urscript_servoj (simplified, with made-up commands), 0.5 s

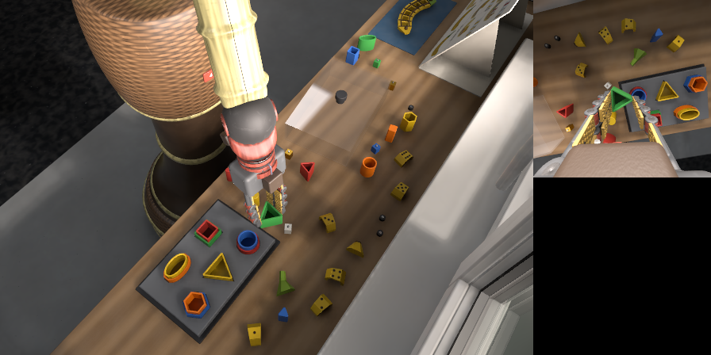R joints 17 26 43 89 7 17 -25, 554 -152 900, 9 1 -100, 1 -100 -1, 41. Torso joints 372. Base. Camera 859 -409 1684, -39 34 -85, 68 74 -2
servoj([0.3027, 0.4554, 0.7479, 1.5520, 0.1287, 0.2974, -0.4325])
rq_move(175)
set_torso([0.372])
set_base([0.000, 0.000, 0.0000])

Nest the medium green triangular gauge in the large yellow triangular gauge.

servoj([0.5021, 0.5535, 0.7102, 1.4555, 0.0816, 0.3291, -0.2850])
rq_move(193)
set_base([0.000, 0.000, -0.0001])
